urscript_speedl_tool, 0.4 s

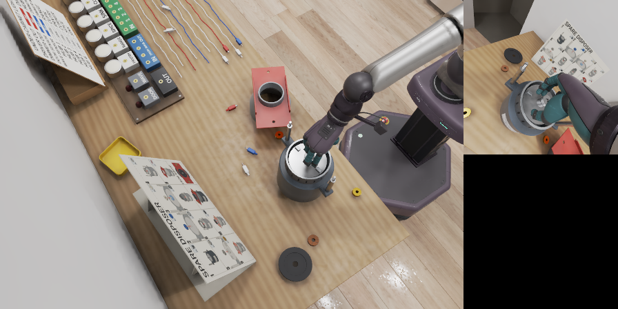R 204 1011 445, 0 100 0, -72 0 -69, 38, tips 15 21 125, 23 72 126, 7 76 126, -10 40 66, -21 39 59. Base. Camera 1207, -4 91 41, 100 5 0

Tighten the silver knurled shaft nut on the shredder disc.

speedl(in_tool([-0.059, 0.016, 0.001, 0.00, 0.00, 0.00]), a=5)
rq_move(162)
set_thumb([0.000, 0.000, 0.000])
set_index([0.000, 0.000, 0.000])
set_middle([-0.001, -0.007, -0.002])
set_ring([0.000, 0.000, 0.000])
set_little([0.000, 0.000, 0.000])
set_base([0.000, 0.000, 0.003])
